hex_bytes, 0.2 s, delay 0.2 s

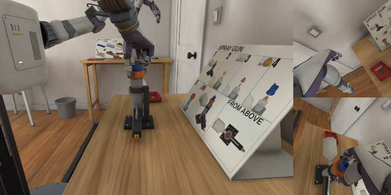R -35 91 548, 0 100 0, 47 0 88, 58, tips 15 10 125, 23 83 126, 6 83 126, -10 40 66, -22 39 60. L 0 -103 926, 0 100 0, -100 0 -4, 96, tips 15 12 123, 21 -106 124, 4 -106 125, -13 -107 122, -28 -104 102. Camera 276, 0 31 95, 100 1 0

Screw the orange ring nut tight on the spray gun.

7FE7F080E804801384673800800800800800800800800800800800800800800800800800800800800800000800800800800800800800800800800800800800800800
